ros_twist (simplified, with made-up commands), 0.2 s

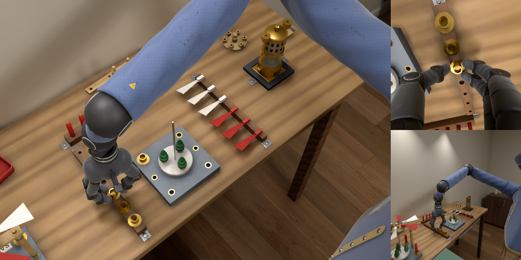R 686 238 896, 1 3 -100, 48 87 4, 22, tips 0 -23 176, 15 22 178, -15 22 178. Base. Camera 192 506 1972, 35 -42 -84, -76 -64 0

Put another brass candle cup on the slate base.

twist: {linear: {x: 0.001, y: 0.001, z: -0.003}, angular: {x: 0.00, y: 0.00, z: 0.00}}
gripper: {position: 0.013}
thumb: {thumb_x: 0.000, thumb_y: 0.015, thumb_z: 0.000}
index: {index_x: 0.000, index_y: -0.015, index_z: 0.000}
middle: {middle_x: 0.000, middle_y: -0.015, middle_z: 0.000}
cmd_vel: {linear: {x: 0.000, y: 0.000}, angular: {z: 0.00}}
